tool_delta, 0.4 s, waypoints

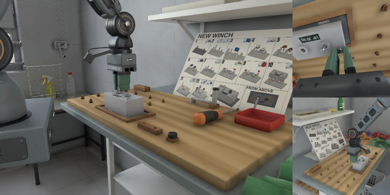R -79 131 696, 0 100 0, -60 0 80, 14. Camera 219, 0 24 97, 100 0 0

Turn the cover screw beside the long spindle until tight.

R503507500500500423486
